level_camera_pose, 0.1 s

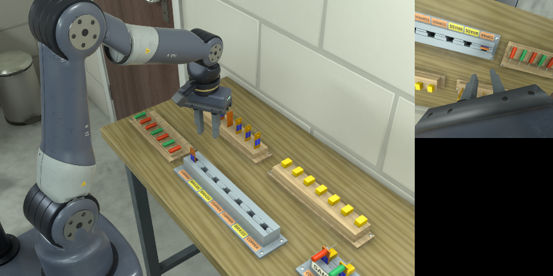R -30 726 937, 1 100 0, -91 1 41, 30. Base. Camera 827, -3 62 78, 100 4 0
R493682484501600500409501541030 B500500500

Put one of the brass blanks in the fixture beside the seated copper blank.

R496681488501600500403501526030
